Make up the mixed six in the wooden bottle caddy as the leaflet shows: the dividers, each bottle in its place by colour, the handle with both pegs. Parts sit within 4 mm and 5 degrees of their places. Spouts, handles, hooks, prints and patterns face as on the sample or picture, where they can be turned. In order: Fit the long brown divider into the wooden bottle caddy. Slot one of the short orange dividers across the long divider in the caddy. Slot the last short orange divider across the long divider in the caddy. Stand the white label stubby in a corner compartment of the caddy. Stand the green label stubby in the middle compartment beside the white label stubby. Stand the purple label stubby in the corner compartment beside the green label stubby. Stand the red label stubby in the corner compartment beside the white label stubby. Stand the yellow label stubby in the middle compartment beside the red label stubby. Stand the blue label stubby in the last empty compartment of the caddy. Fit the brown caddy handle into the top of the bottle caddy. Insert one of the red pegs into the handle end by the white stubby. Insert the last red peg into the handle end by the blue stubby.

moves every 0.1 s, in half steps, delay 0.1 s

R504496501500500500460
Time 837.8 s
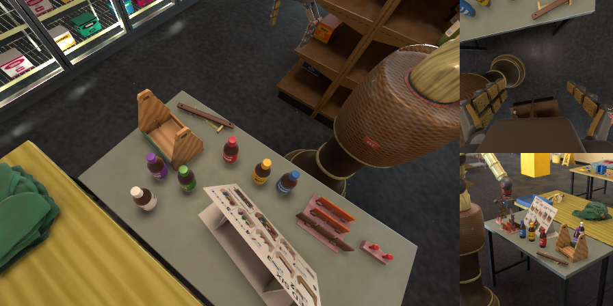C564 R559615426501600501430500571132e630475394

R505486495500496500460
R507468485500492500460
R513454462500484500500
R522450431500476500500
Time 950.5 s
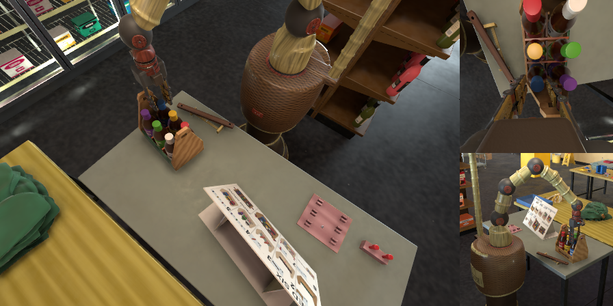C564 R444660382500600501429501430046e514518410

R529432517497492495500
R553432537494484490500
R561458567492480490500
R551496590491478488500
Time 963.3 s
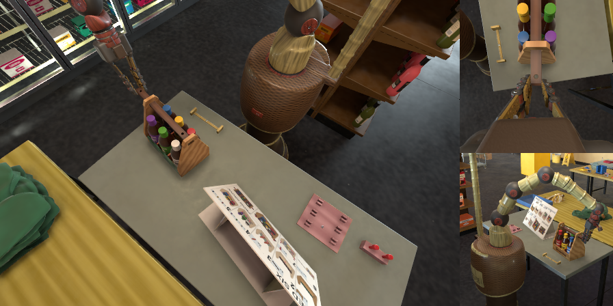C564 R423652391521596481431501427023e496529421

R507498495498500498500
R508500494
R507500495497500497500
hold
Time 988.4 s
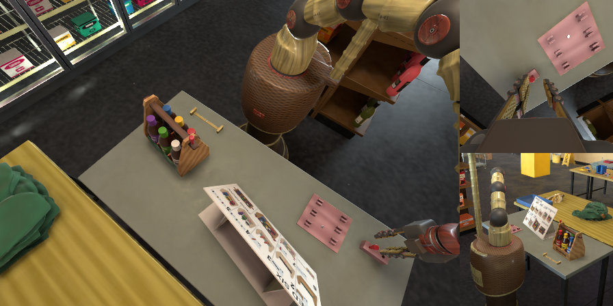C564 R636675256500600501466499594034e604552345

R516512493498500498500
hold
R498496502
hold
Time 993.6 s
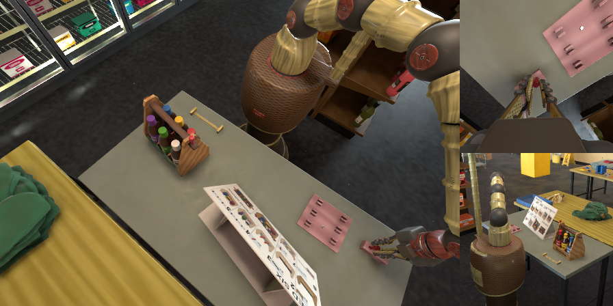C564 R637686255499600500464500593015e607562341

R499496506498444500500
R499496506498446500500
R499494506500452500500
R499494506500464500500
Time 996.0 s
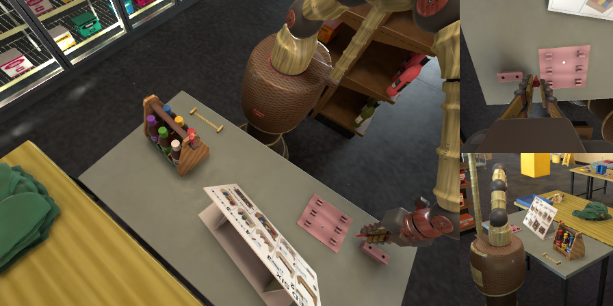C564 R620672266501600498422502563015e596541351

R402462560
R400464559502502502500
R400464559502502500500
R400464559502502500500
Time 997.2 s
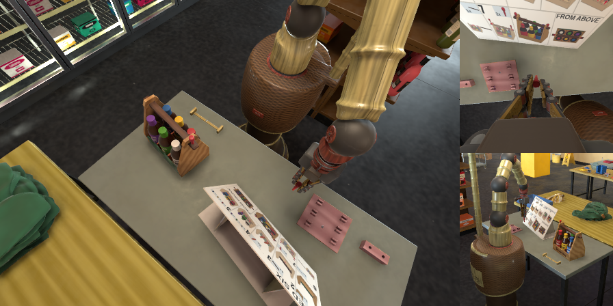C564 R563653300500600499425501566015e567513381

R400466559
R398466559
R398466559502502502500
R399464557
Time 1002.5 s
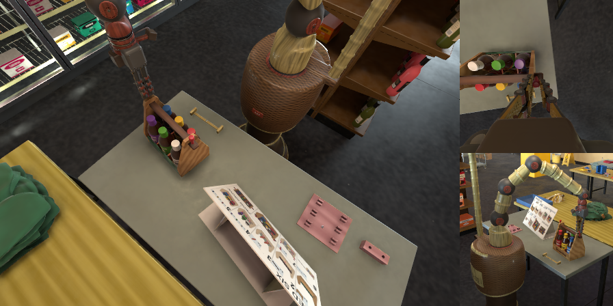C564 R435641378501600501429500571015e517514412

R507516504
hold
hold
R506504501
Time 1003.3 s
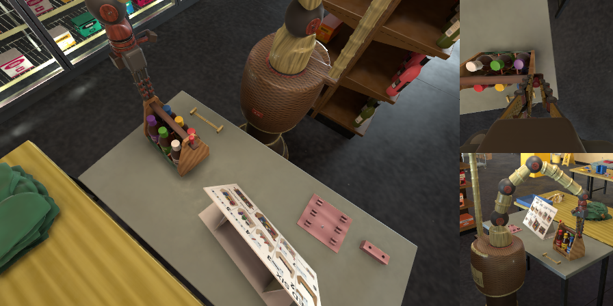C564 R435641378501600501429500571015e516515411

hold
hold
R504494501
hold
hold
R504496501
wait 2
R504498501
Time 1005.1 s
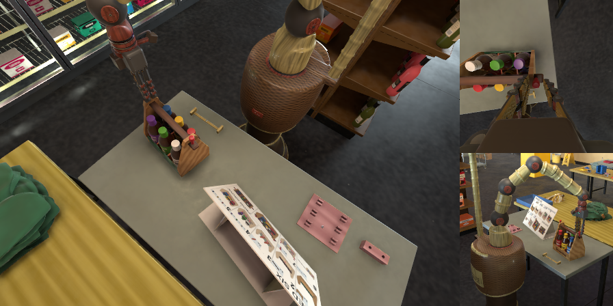C564 R435642378501600501429500571034e516515411

hold
R504480501
R504460501500500500540
R505434503500500502540
R510420509500500500540
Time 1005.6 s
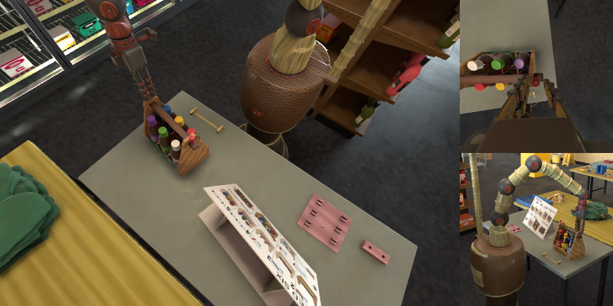C564 R435639378501600501429500571034e518514412

R527418525500500500540
R545430543500500500540
R557450554500500500540
R559466557500500500540
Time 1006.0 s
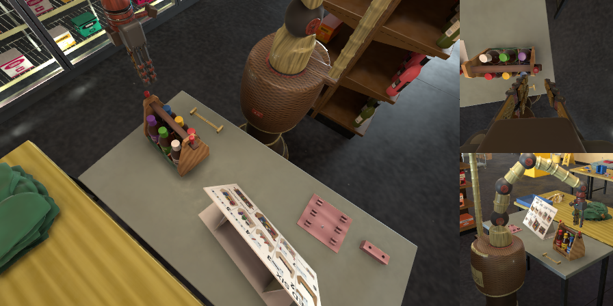C564 R440624383500600501429500571042e527507417

R547482544500500498540
R530488529500500498540
R515494514500500498540
R507498506502500498540
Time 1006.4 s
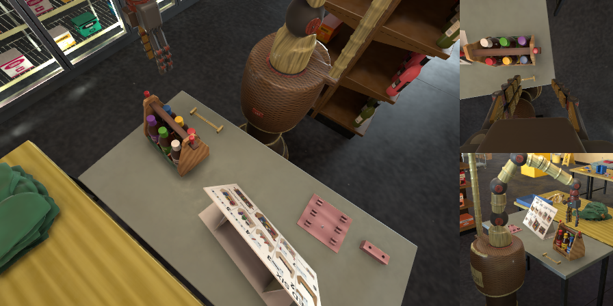C564 R449619391500600500430500571077e537503423

R504498501502500500540
R502496500500500500538
R504496501
hold
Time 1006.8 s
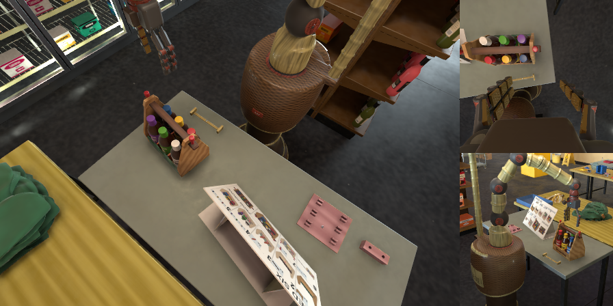C564 R450620392501600501429500571112e538502423

hold
hold
hold
hold
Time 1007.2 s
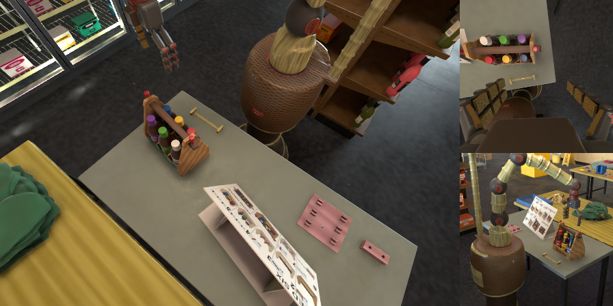C564 R450620392501600501430500571132e537502423

hold
hold
R502498500
hold
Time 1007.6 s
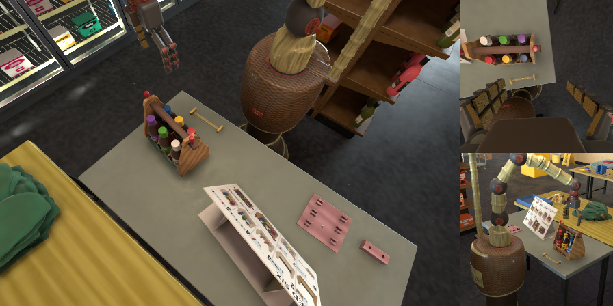C564 R450620392501600501430500571132e537502423

hold
hold
hold
hold
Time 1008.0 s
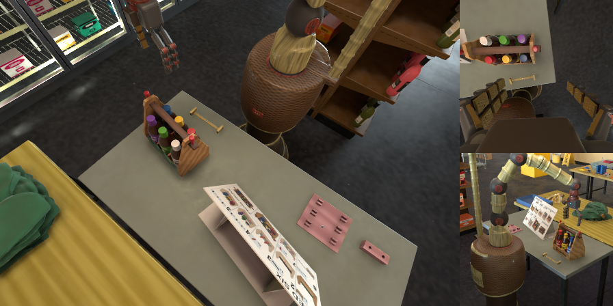C564 R450620392501600501430500571132e537502423

done
